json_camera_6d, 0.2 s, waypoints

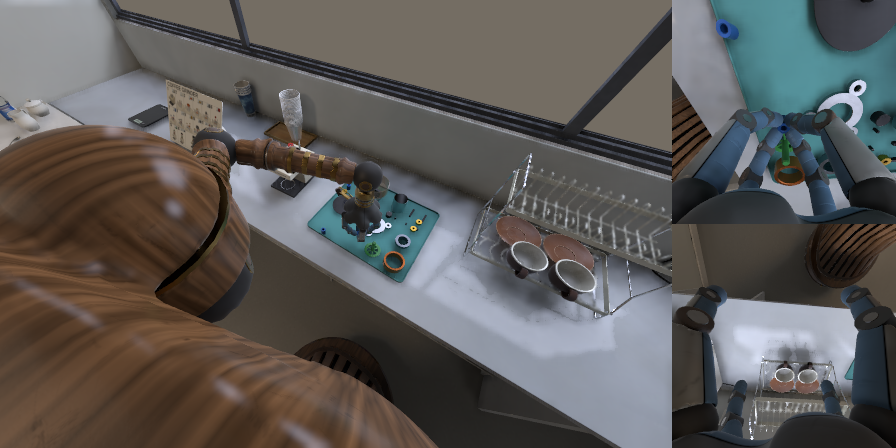R 574 260 248, 0 57 82, -30 -78 55, 195, tips 0 -110 179, 109 0 179, 0 109 179, -109 0 179. L 87 31 845, 0 57 82, -1 -82 57, 12, tips 0 15 178, 16 0 178, 0 -17 178, -16 0 178. Base. Camera 1655, 0 -57 -82
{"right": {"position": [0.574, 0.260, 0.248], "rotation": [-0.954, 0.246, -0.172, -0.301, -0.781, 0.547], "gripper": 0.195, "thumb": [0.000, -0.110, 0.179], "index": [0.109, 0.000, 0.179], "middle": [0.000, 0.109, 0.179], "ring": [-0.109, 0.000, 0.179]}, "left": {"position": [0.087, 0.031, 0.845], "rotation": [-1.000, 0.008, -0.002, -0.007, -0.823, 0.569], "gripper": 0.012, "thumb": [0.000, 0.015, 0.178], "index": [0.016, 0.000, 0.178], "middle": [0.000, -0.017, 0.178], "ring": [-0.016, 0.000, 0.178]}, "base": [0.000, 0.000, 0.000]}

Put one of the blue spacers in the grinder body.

{"right": {"position": [0.574, 0.260, 0.248], "rotation": [-0.951, 0.251, -0.178, -0.308, -0.780, 0.545], "gripper": 0.195, "thumb": [0.000, -0.110, 0.179], "index": [0.109, 0.000, 0.179], "middle": [0.000, 0.109, 0.179], "ring": [-0.109, 0.000, 0.179]}, "left": {"position": [0.077, 0.017, 0.842], "rotation": [-1.000, 0.008, -0.002, -0.007, -0.822, 0.569], "gripper": 0.000, "thumb": [0.000, 0.008, 0.175], "index": [0.005, 0.000, 0.173], "middle": [0.000, -0.007, 0.173], "ring": [-0.008, 0.000, 0.174]}, "base": [0.000, 0.000, 0.000]}
